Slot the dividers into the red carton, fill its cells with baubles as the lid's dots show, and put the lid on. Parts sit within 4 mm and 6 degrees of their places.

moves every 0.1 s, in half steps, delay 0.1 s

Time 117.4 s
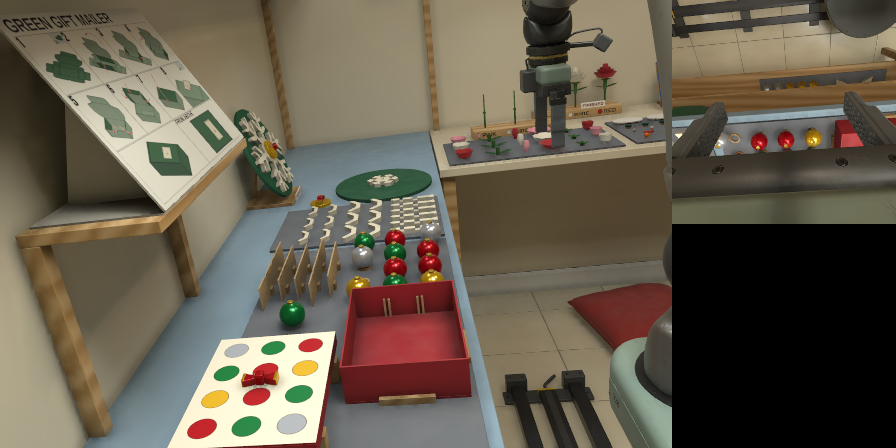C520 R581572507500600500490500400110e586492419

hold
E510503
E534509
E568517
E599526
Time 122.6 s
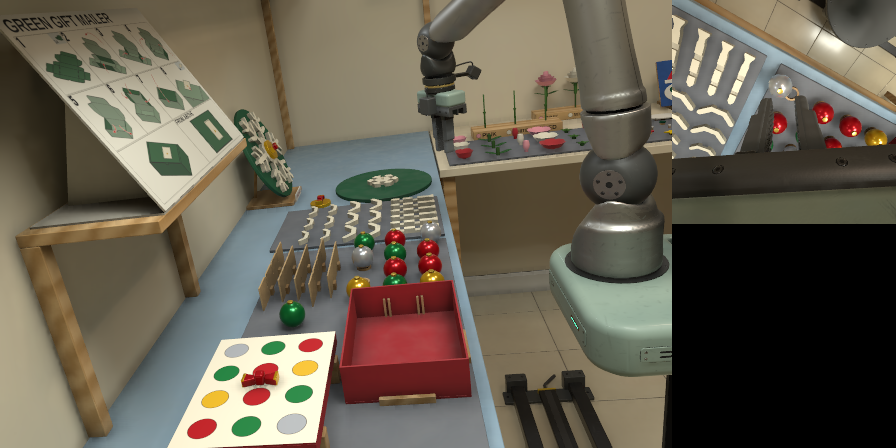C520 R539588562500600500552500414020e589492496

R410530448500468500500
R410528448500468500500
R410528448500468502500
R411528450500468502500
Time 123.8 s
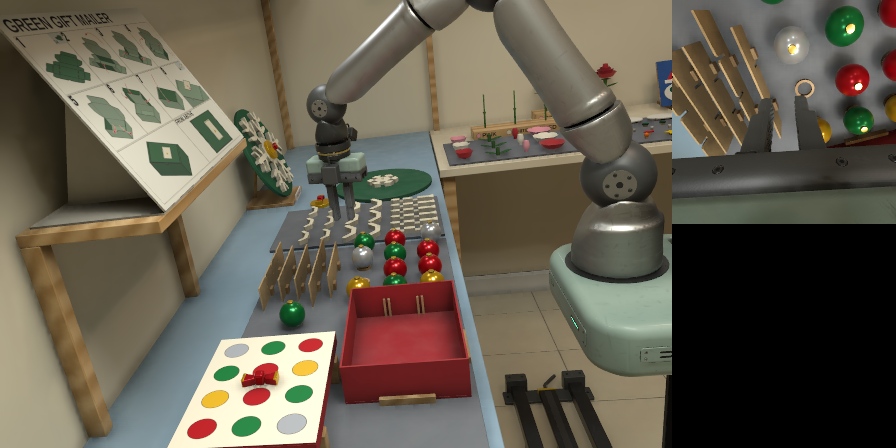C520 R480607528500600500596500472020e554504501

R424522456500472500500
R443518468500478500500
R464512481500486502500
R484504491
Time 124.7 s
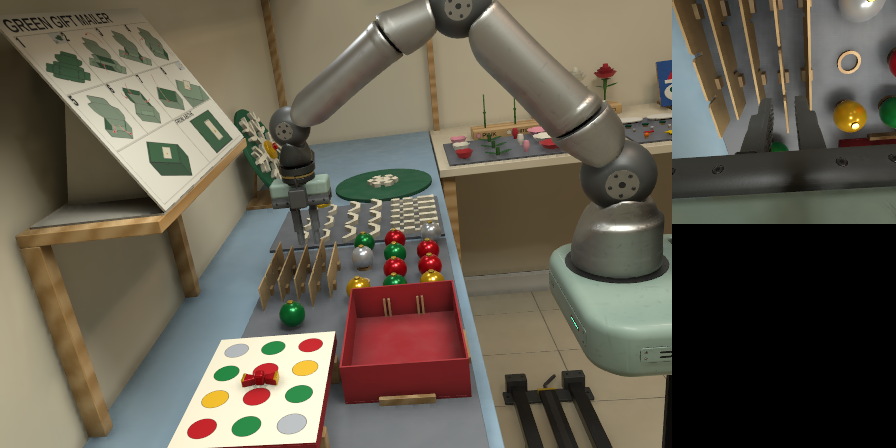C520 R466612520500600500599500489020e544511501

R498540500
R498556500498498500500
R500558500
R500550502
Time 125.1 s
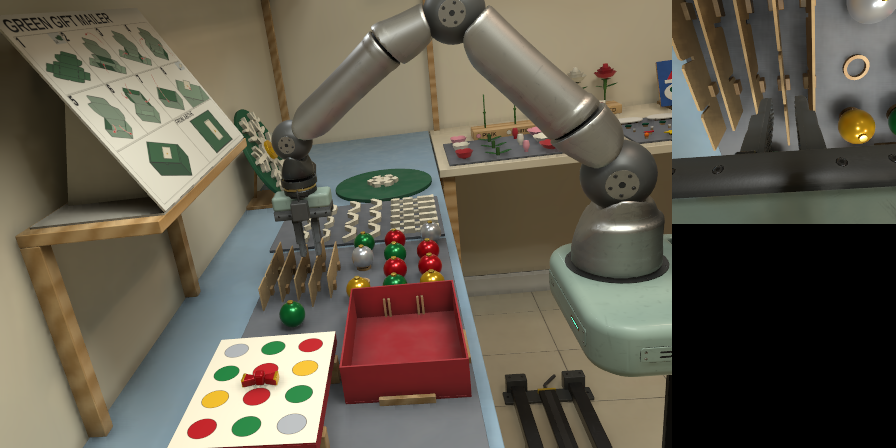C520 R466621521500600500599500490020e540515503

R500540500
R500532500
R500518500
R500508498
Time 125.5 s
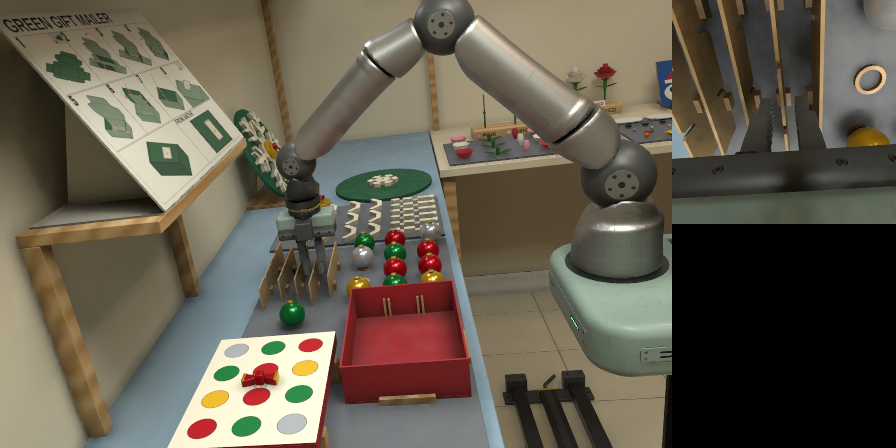C520 R466630521500600500599500490020e537518504

hold
R500502500
R500500500500500500480
hold
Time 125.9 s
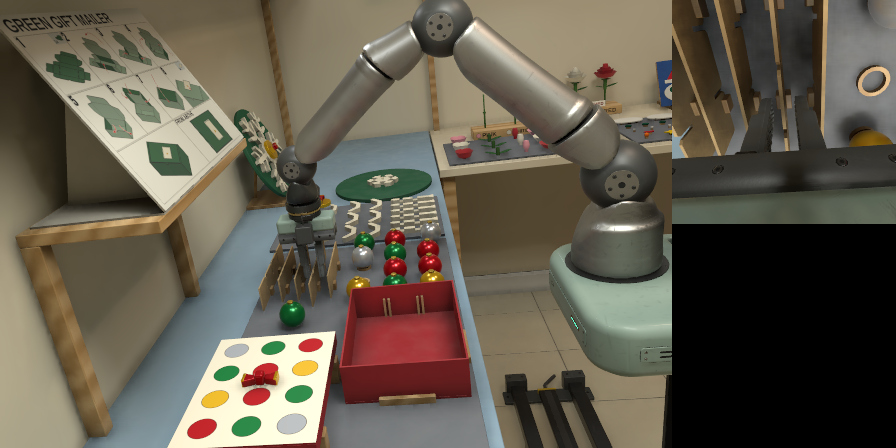C520 R466630520500600500599500490020e537518504

hold
hold
hold
hold
R500490502
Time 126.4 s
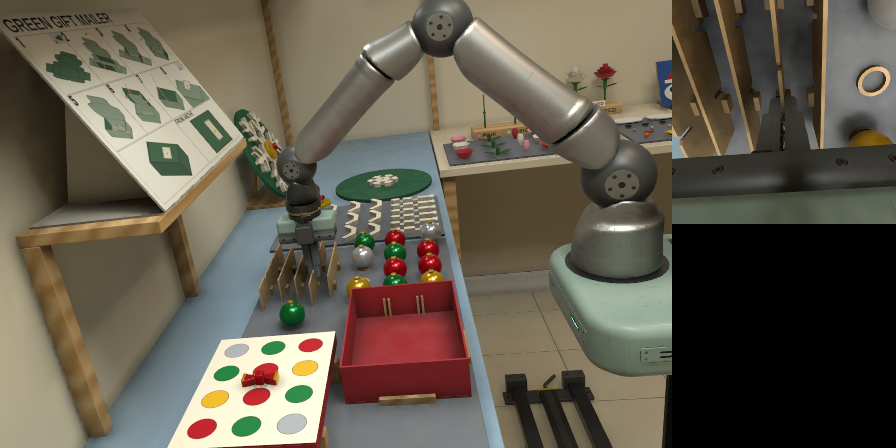C520 R466630520500600500599500490002e537518504

R500480502
R500468500
R500456498
R500432500
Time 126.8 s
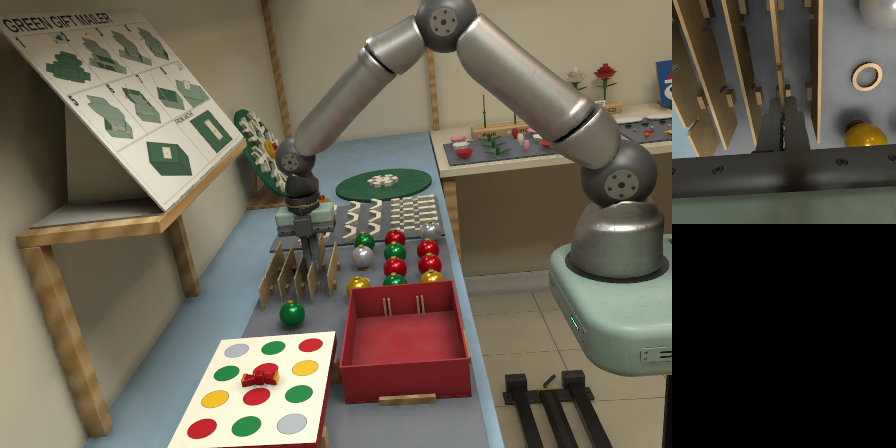C520 R466623521499600500599500490002e540515503

R502414498500502498500
R509408484
R518412466500502500500
R532432443500504500500
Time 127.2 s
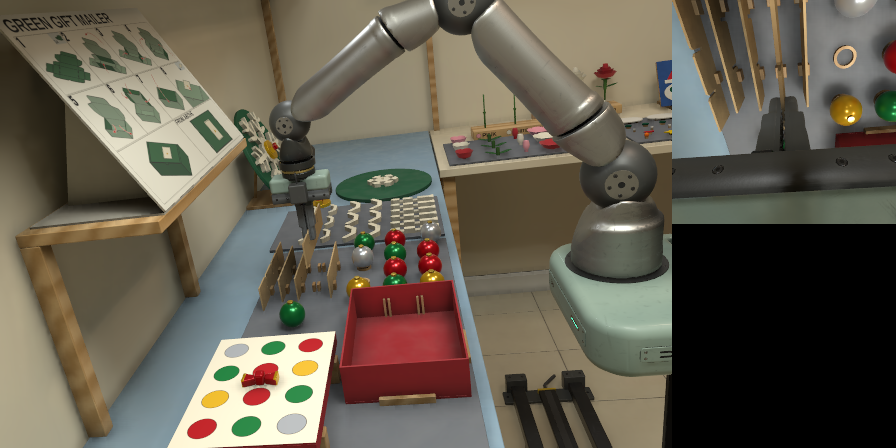C520 R468604517500600500599500489002e549508500

R540454425500506500500
R545468416500506498500
R548474413500504498500
R548480411500504500500
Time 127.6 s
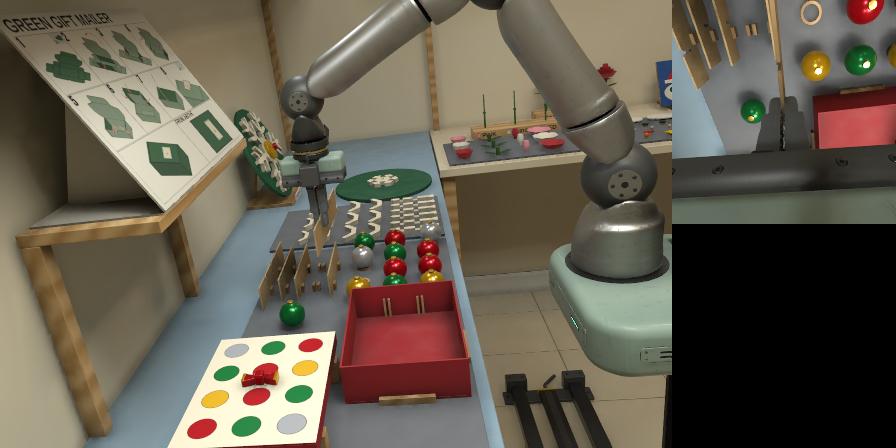C520 R478596499500600500599500485002e560500492

R549482409500504500500
R550486411500504498500
R550492411500504498500
R549496409500504500500
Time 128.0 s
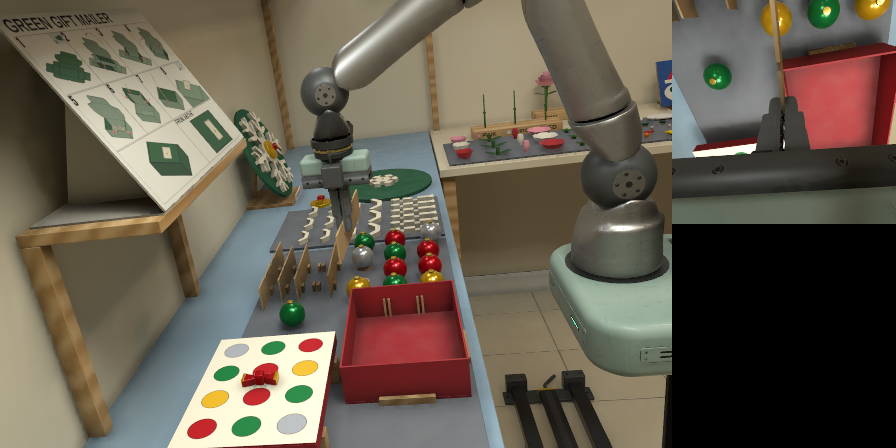C520 R488593479500600500598500481002e570495486

R547498409500504500500
R548498411500504500500
R550500411500504498500
R550504411500504498500
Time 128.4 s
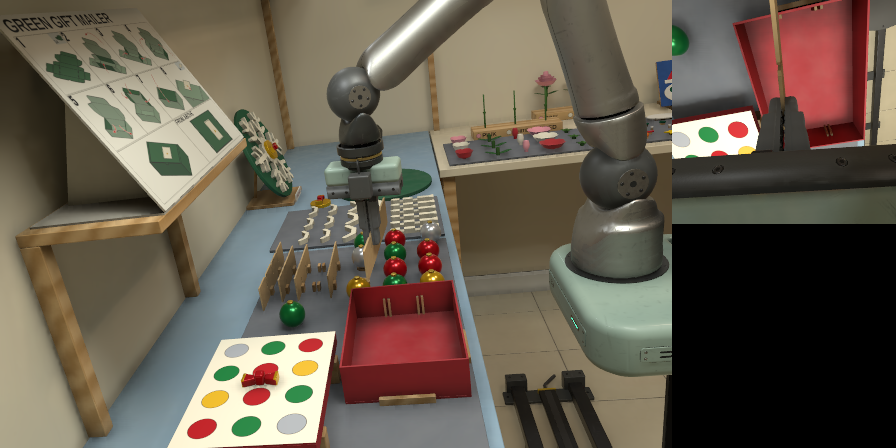C520 R499593459500600500598500478002e577493481

R546514413500506500500
R539538427
R528564448498502500500
R515574471
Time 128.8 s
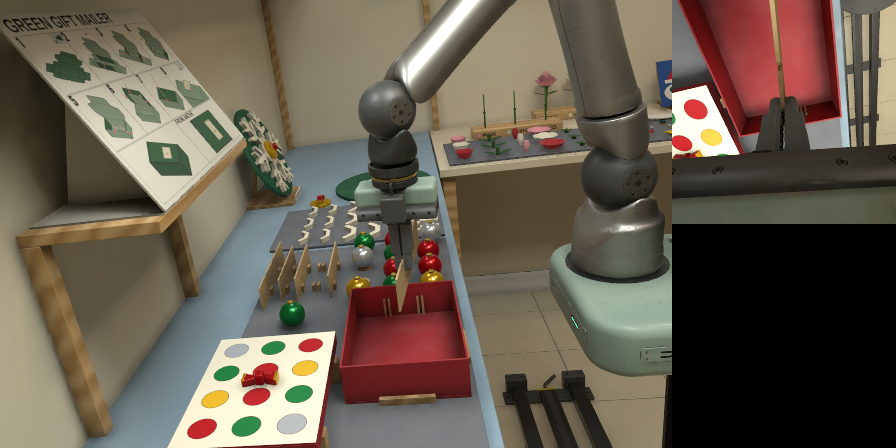C520 R508601444500600500597500475002e576494478

R506568491
R500548500500502500500
R498528500
R500512500
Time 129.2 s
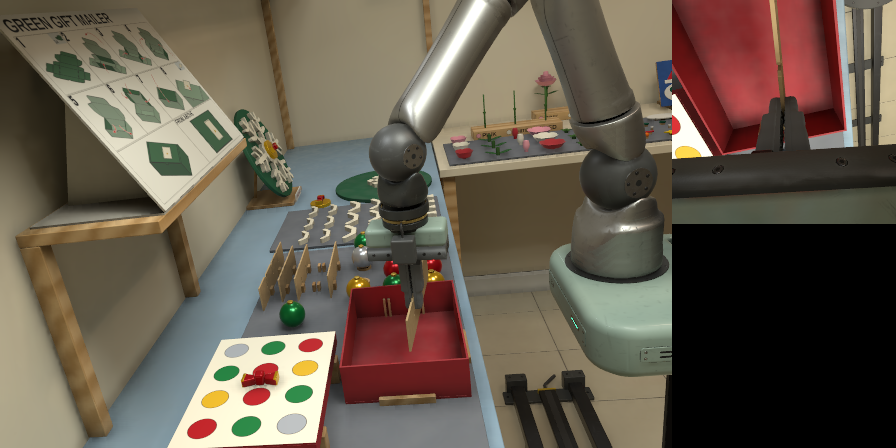C520 R508612442500600500597500474002e570496476

hold
hold
hold
R500504500
R500508498498500500500
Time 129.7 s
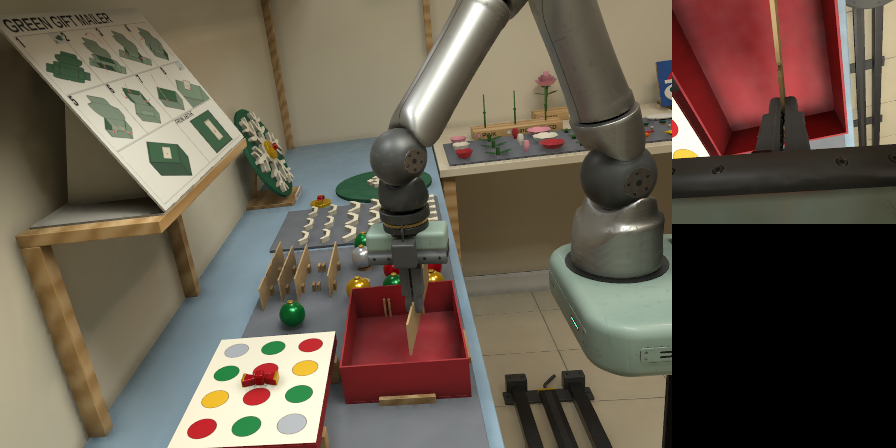C520 R509613442500600500597500474002e569496476

R500510498
R502512500500496500500
R506514499500486500500
R508512498500478500500
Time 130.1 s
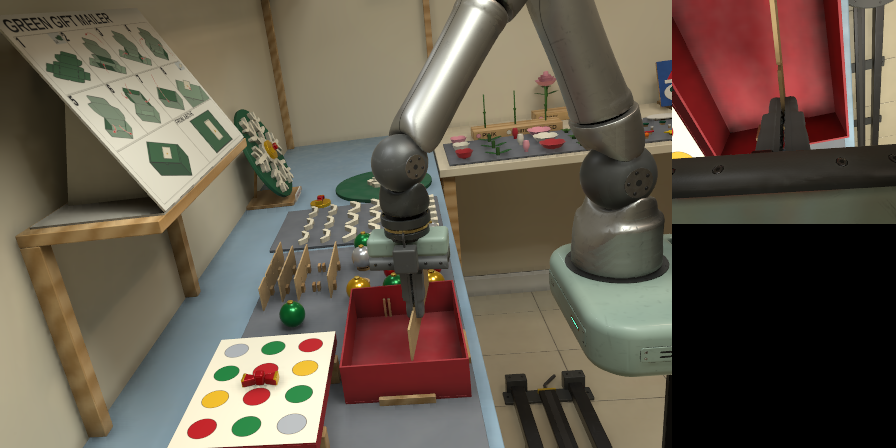C520 R509615442500600499598500479002e568497476

R508510498500480500500
R506512499500486500500
R502512500
R500512500
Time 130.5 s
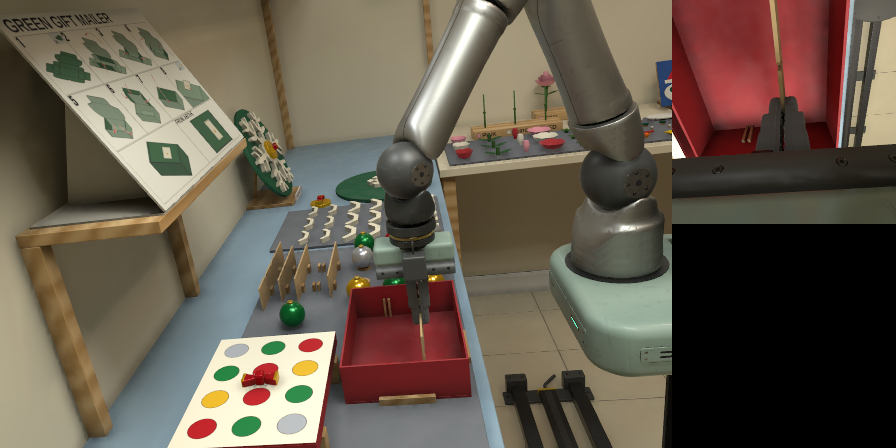C520 R510618442500600499599500490002e567497476

R500514500
R500518500
R500524500
R500528500
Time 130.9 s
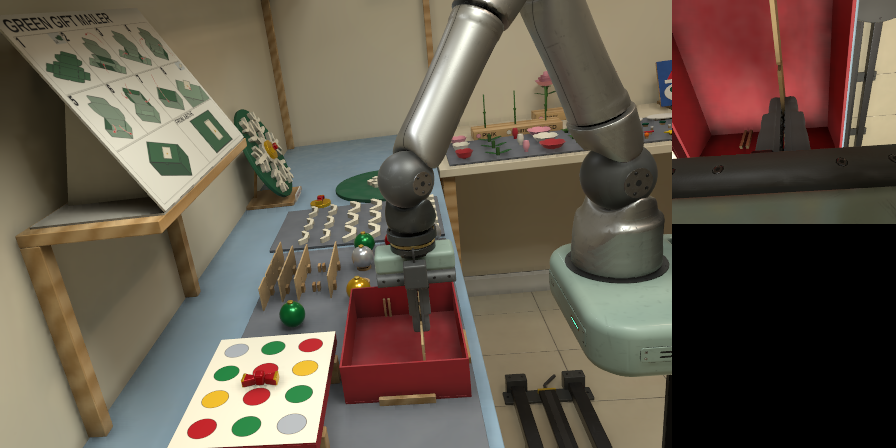C520 R510622442500600499599500490002e564498475

R500530500
R500530500
R500524500
R500518500
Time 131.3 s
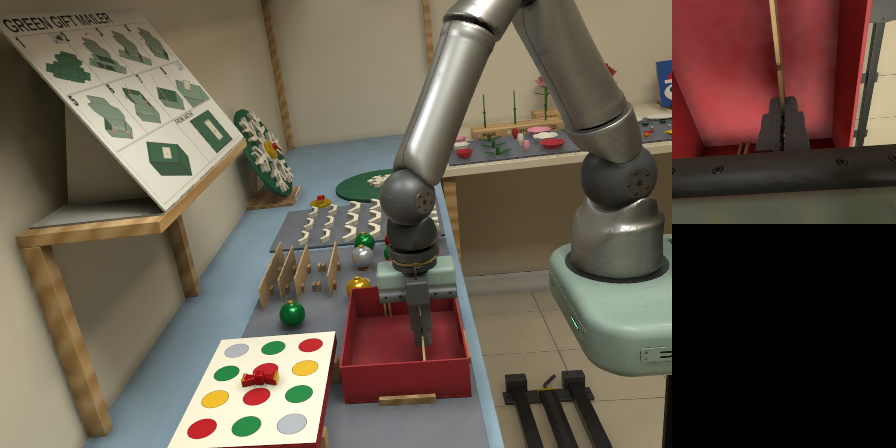C520 R510628442500600499599500490002e559500474

hold
R500502500
hold
hold
R500500500500500500518
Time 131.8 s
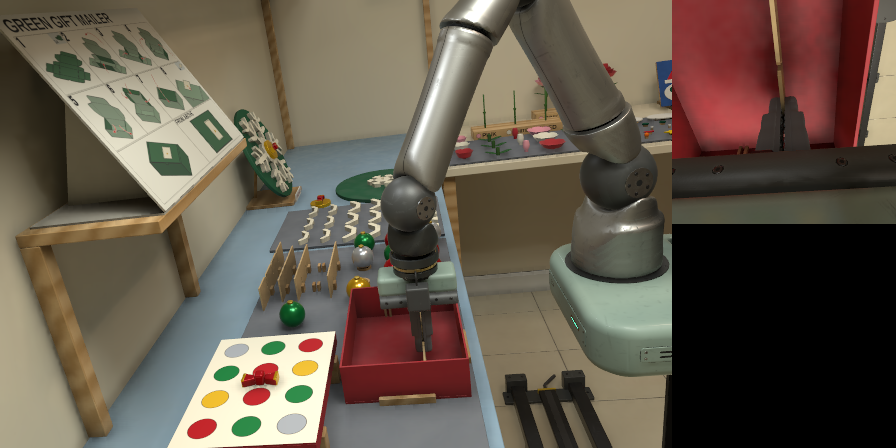C520 R510629442500600499599500490002e559501473

hold
hold
hold
R500492500
R500480500
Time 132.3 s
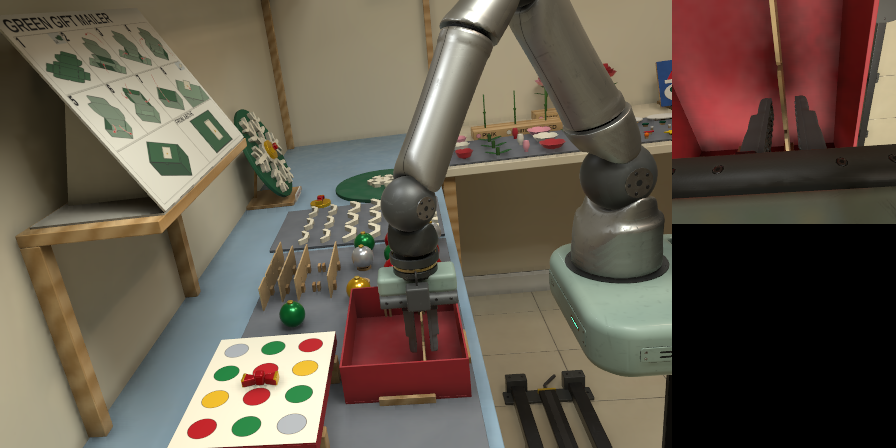C520 R510629442500600499599500490020e559501474

R499458504
R494434509
R481436528498500500500
R463464558494500501500
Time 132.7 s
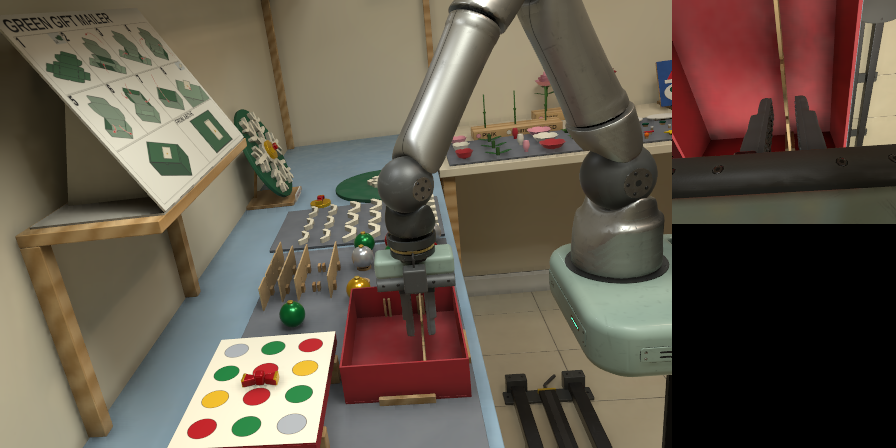C520 R509618443500600499599500490020e567497477

R447490582490500500500
R444500588490500500500e479506531
R444502586492500502500
R444500586492500502500
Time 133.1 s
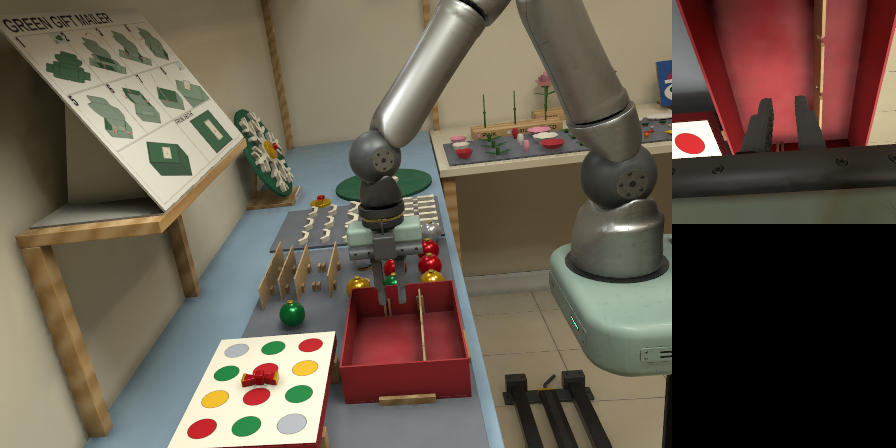C520 R498616461499600492599500490020e563498484

R444500588490500502500
R446502586490500502500
R444502586492500502500
R444500586492500502500
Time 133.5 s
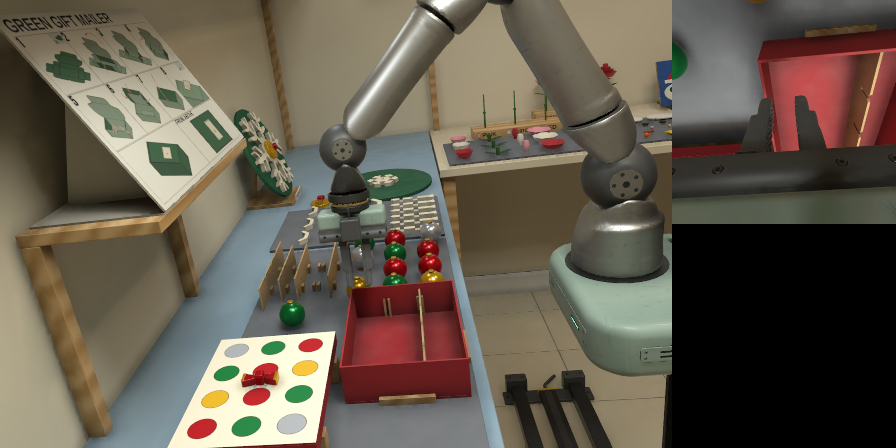C520 R486616480498599485599500490020e556502494

R446500586492500500500
R446500586492500500500
R444502586492500502500
R444500586490500502500
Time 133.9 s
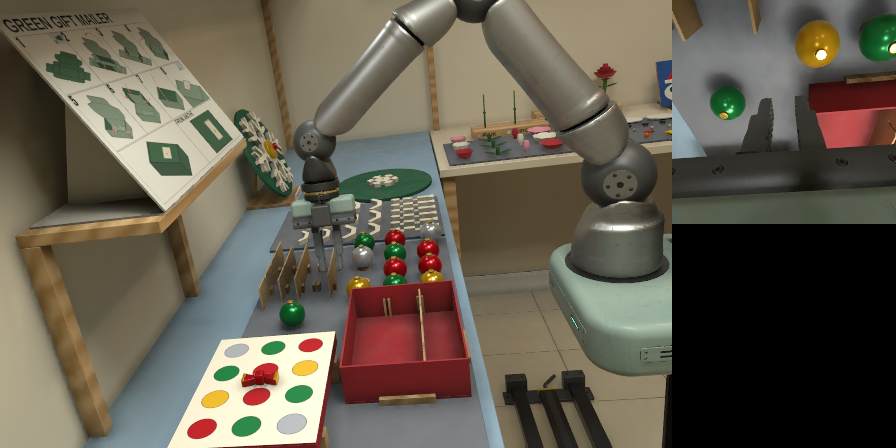C520 R473616499499598479600499490020e548509505

R443500585490500502500
R443502585488500502500
R441502583490502502500
R437500582492502502500
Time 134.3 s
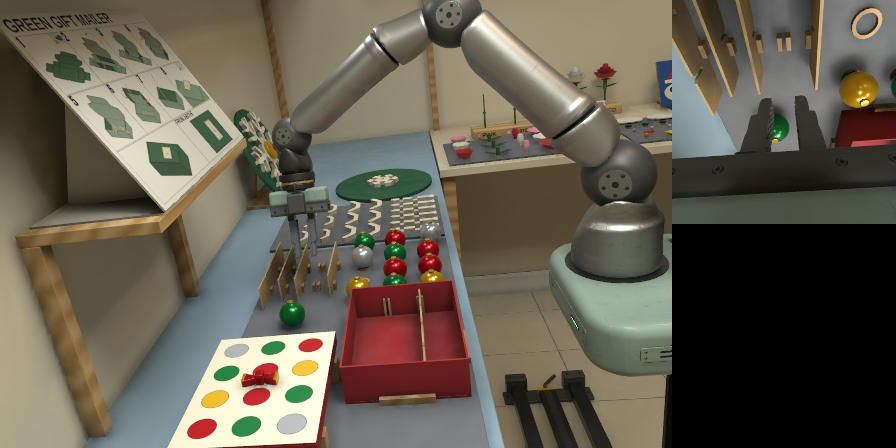C520 R461616518497596471600500490020e540520517

R433500576494500501500
R434502570496500501500
R443502554496500501500
R460500536
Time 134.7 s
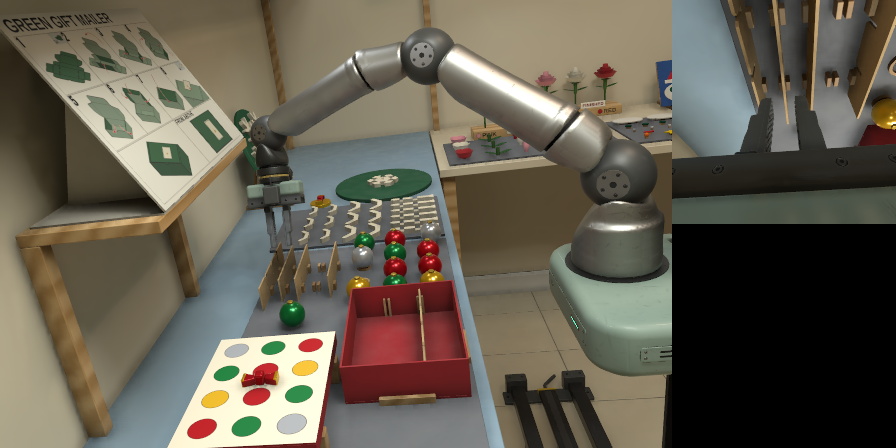C520 R447616534497594467599499490020e529537525

R478498521
hold
R498500500
hold
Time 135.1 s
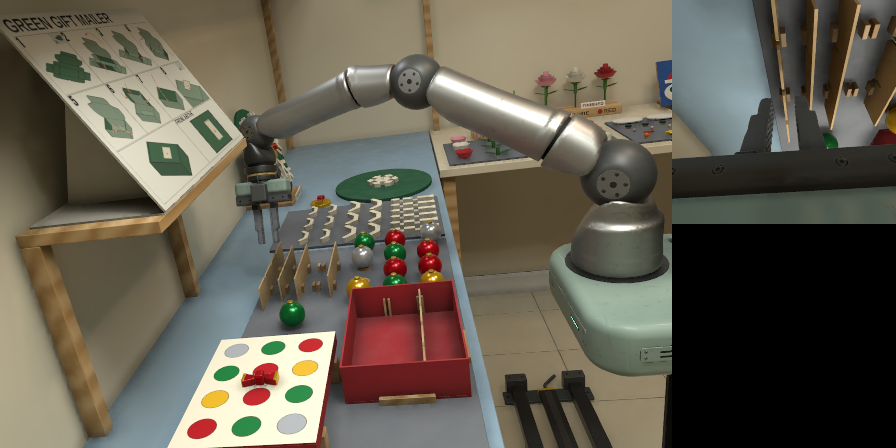C520 R443616538497594466600500490020e527542526

hold
R500512500
R500528500
R500544500
R500552500
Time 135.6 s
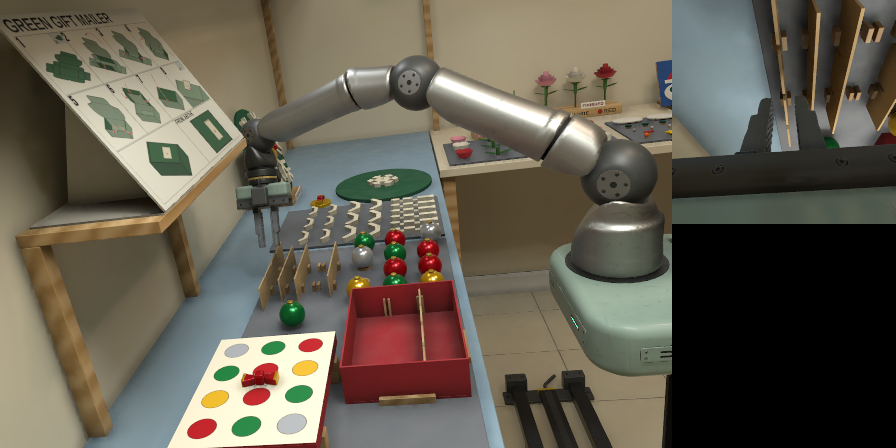C520 R443620538497594466600500490020e527544527

R500550500
R500540500
R500522500
R500510500
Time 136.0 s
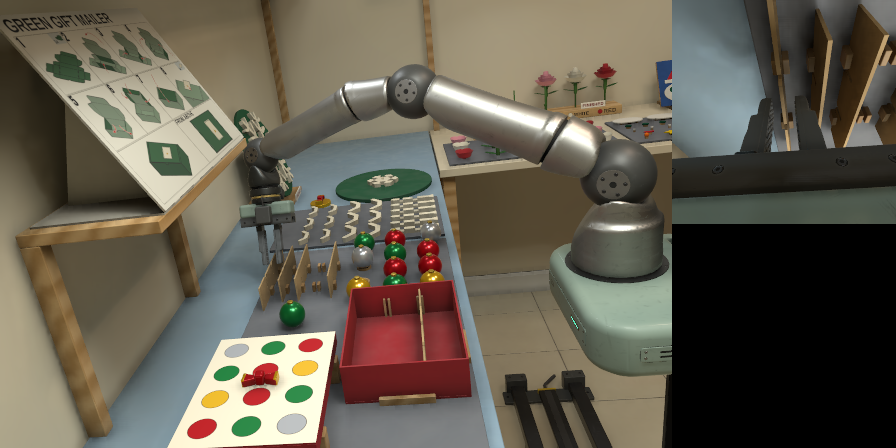C520 R443630538497594466600500490020e525547527

hold
hold
R500500500500500500480
hold
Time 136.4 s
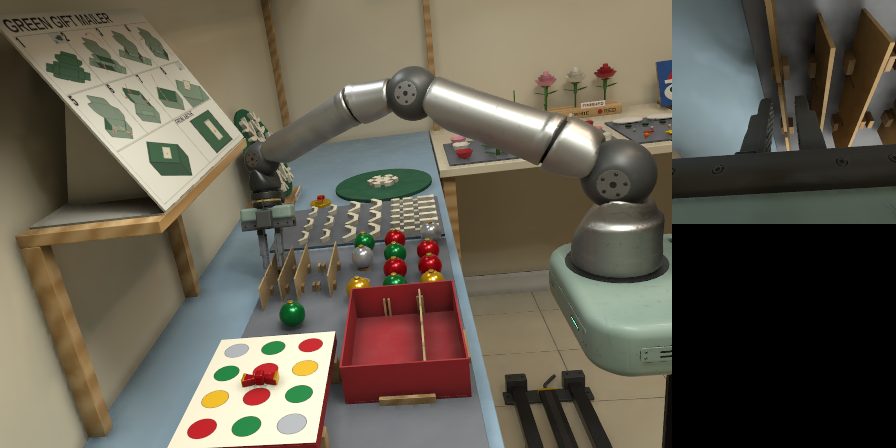C520 R443630538497594466600500490019e525547528

hold
hold
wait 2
R500490500
R500476500
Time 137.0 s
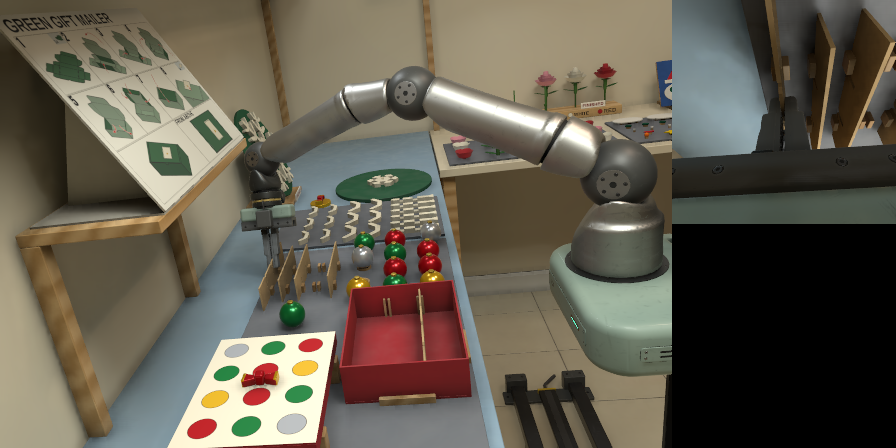C520 R443630538497594466600500490002e525547527

R500460500
R500448500
R500424500
R506404497500502500500
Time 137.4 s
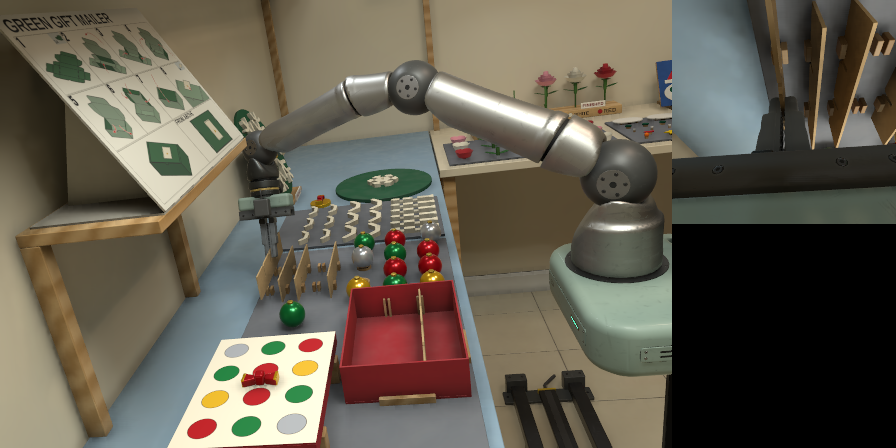C520 R443620538497594466600500490002e527542526

R527406482500504500500
R550420466498504500500
R572446451
R580470441500502500500e570406460
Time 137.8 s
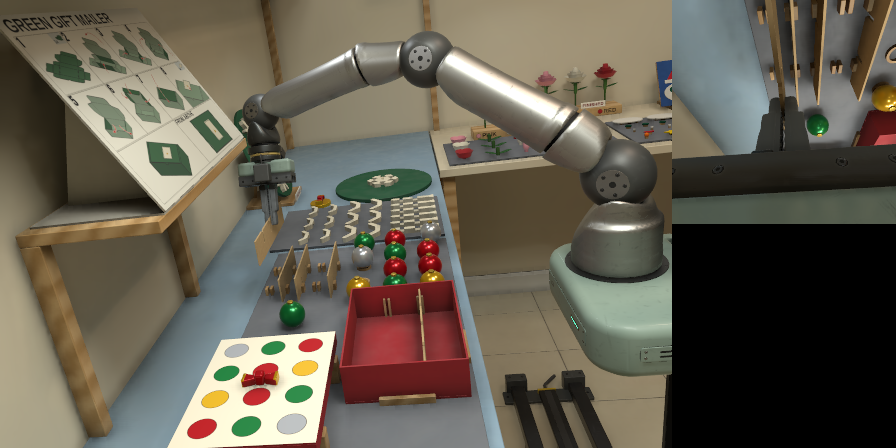C520 R450601533495594466599501487002e538524522

R561476427500504498500
R536474413500504498500
R526476405500504498500
R534474402500504500500
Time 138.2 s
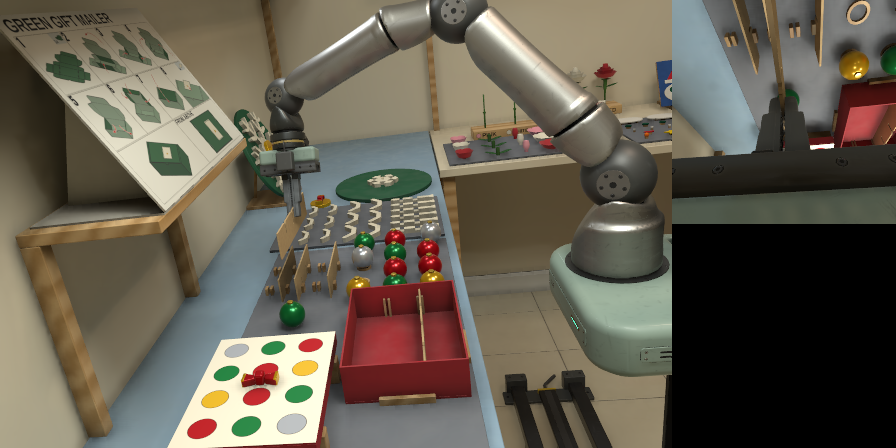C520 R462596516495594466599500485002e549511512

R546482401500504500500
R555492406500504500500
R560496409500504500500
R562498408500504498500
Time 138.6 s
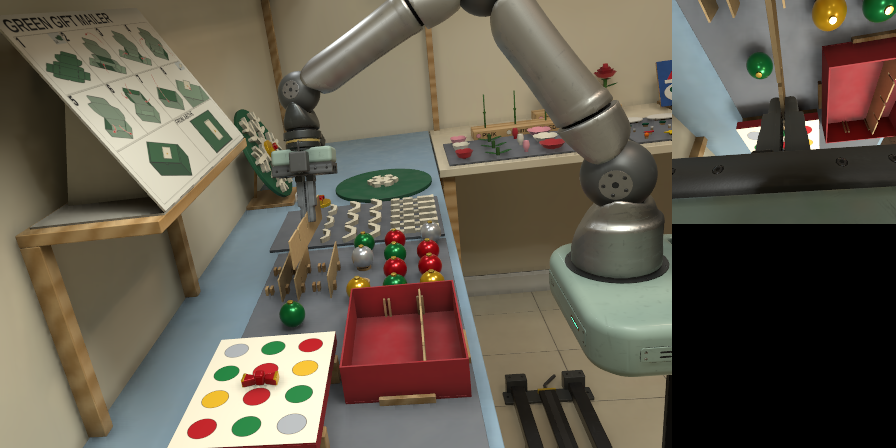C520 R473593494493594467598501481002e561501501

R563500408500504498500
R563500408500504500500
R564500410500504500500
R560506413498504500500
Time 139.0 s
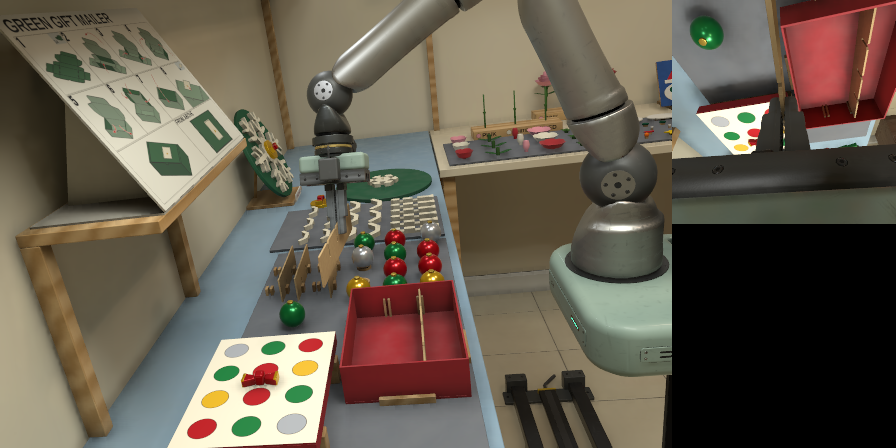C520 R487593474492594467598501478002e573495492

R552532423498504498500
R543560437500504498500
R525574462
R510572488500502500500
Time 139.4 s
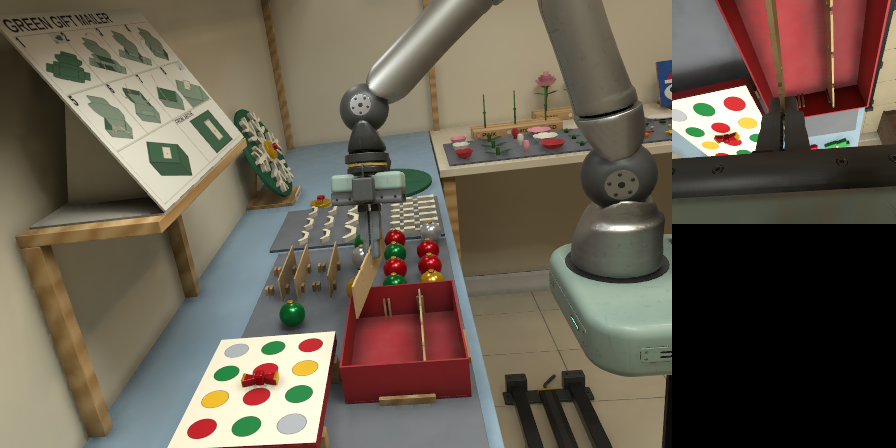C520 R497602458492594467597500475002e574494489

R500554500
R500534500
R500514500
R500504500
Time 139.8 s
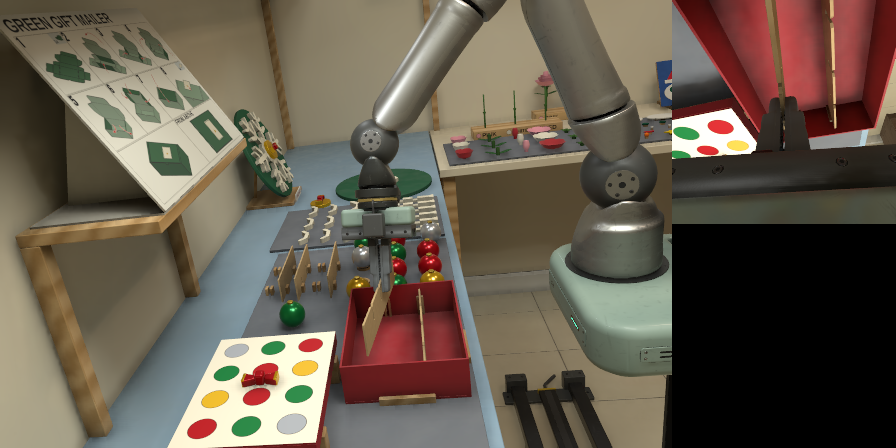C520 R498612458492594467597500474002e568496490

hold
hold
R500504502
R500508502500500502500
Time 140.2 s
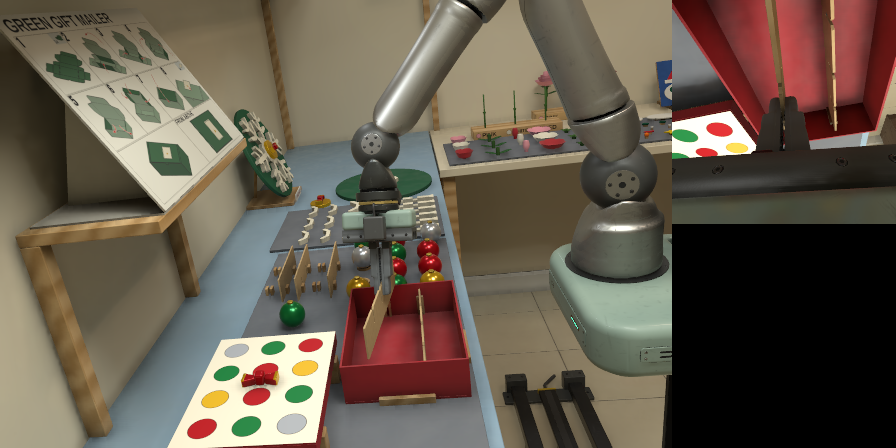C520 R498613458491594467597500474002e568496491

R498512500500498502500
R500512500500496500500
R498512500500488500500
R496510501500480500500
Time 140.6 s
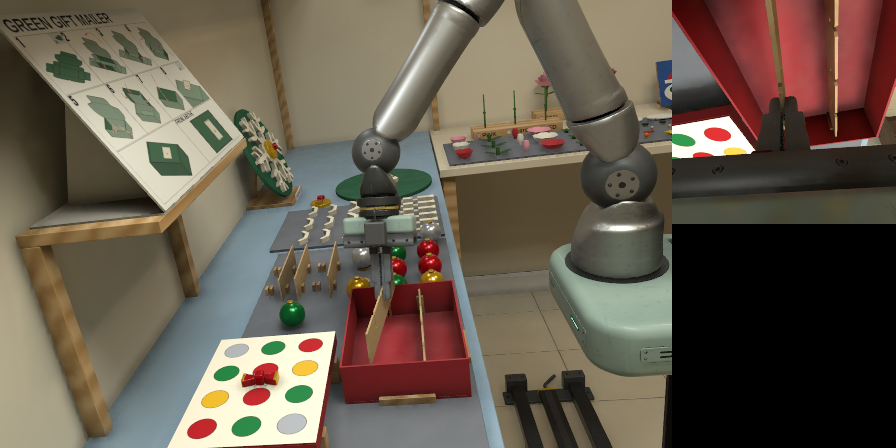C520 R498615458492594467598500479002e566497491

R496512501500480500500
R498512500500484500500
R500512500
R500512500
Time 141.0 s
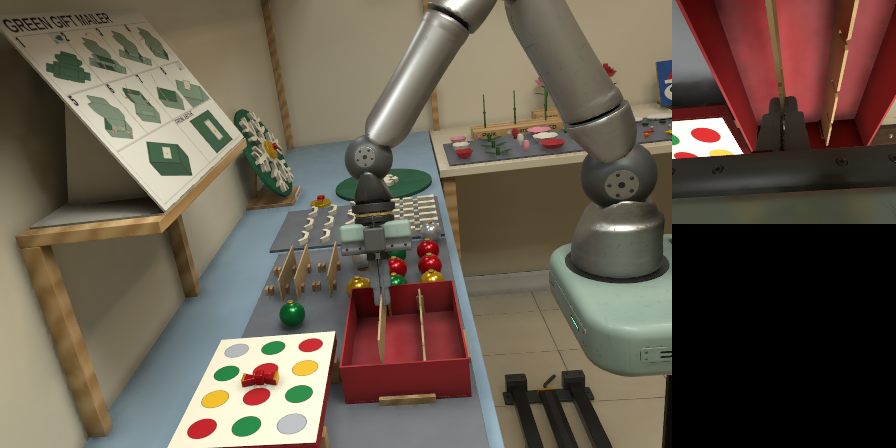C520 R497618458496594466600500490002e562499493

R500514500
R500518500
R500524500
R500526500
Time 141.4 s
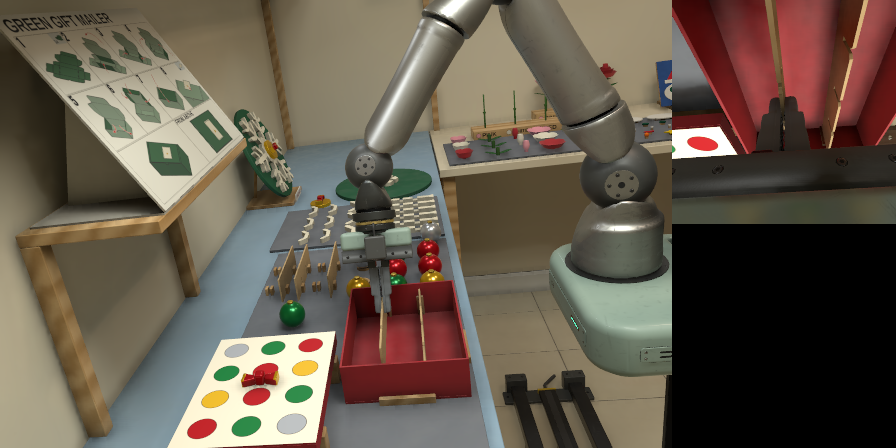C520 R497622458496594466599500490002e559501494

R500530500
R500530500
R500524500
R500518500
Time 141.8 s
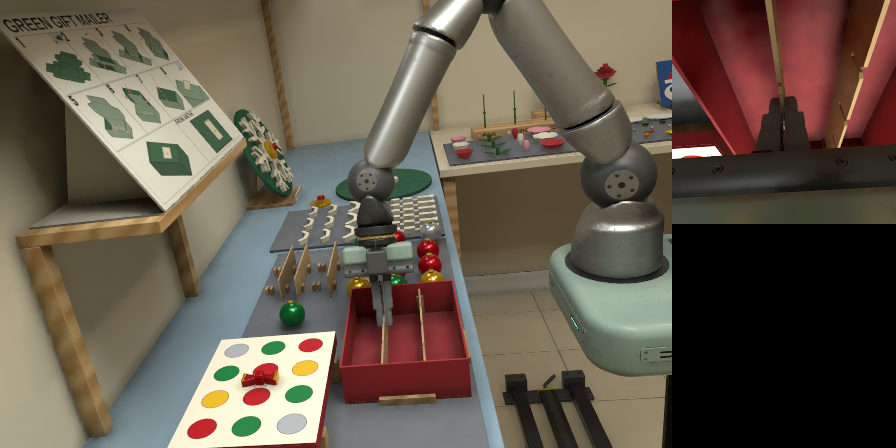C520 R497628458496594466599500490002e554503495

hold
R500502500
hold
hold
R500502500500500500518
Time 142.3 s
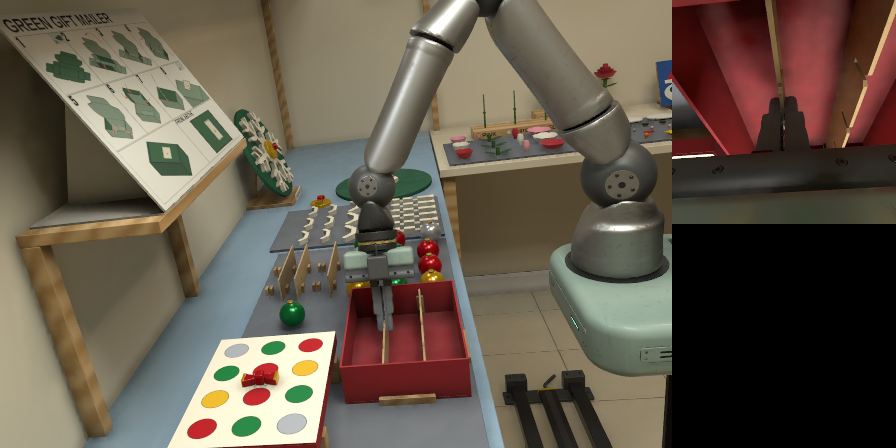C520 R497629458496594466599500490002e553504495

hold
hold
hold
R500492500
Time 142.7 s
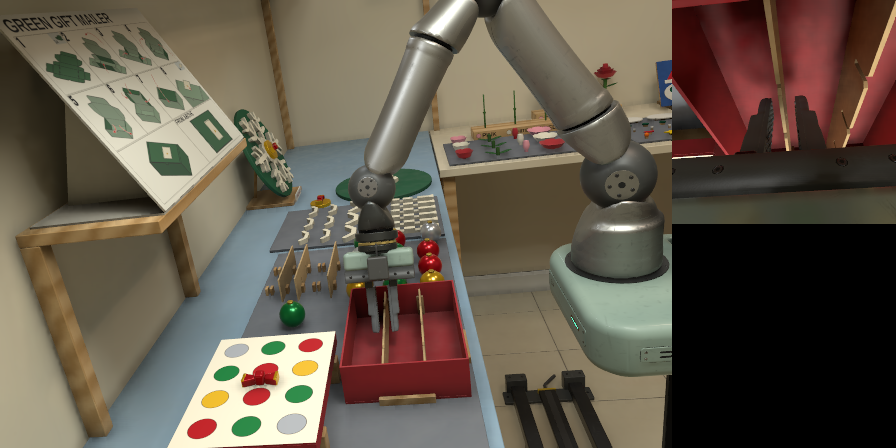C520 R497630458496594466599500490020e553504495

R500478500
R497454505
R494428511
R484434534502500500500
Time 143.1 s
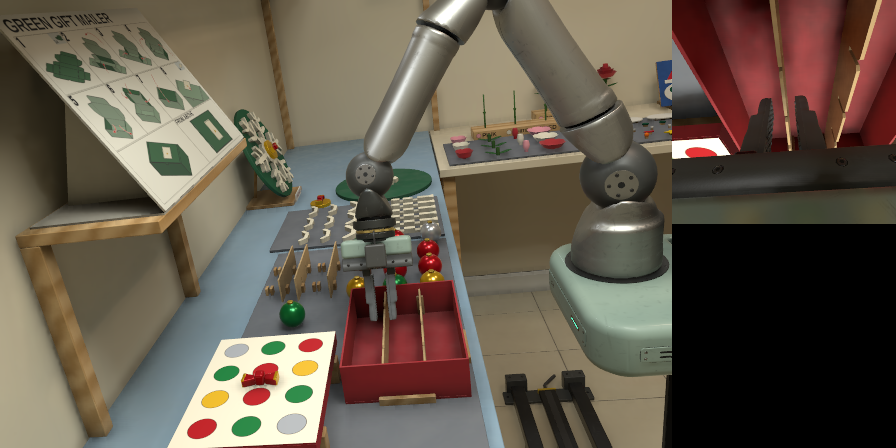C520 R496620459496594466599500490020e560500494

R466466568508500498500
R453492593512500498500
R450500599512500498500
R452500599510500500500
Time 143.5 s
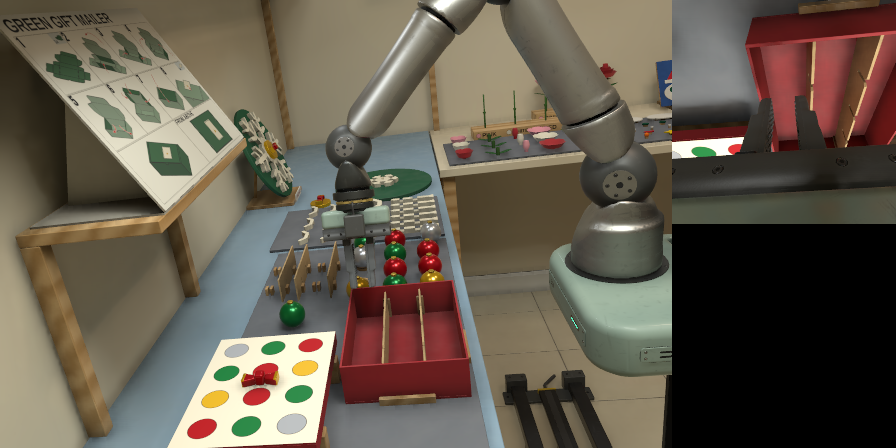C520 R488615477497596473599500490020e559501497

R452502599510500500500
R452502597512500500500
R450502597512500498500
R450502597512500498500
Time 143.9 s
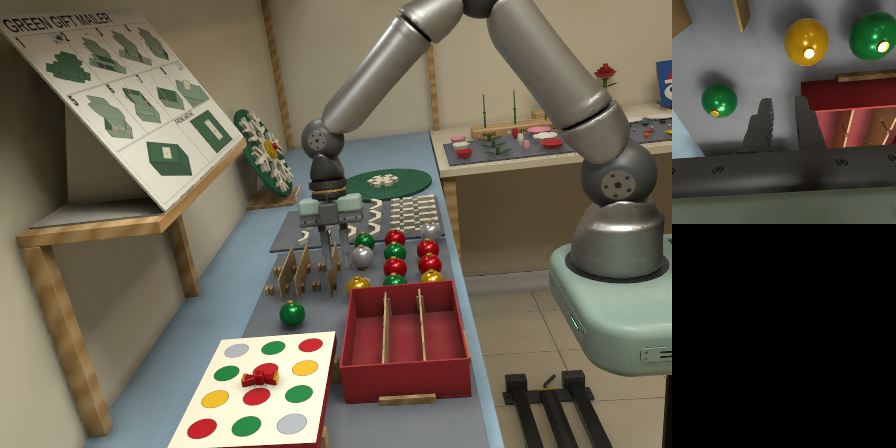C520 R477615499498598481600500490020e552506503

R450502599512500500500
R452500599510500500500
R452500599510500500500
R452502599512500500500
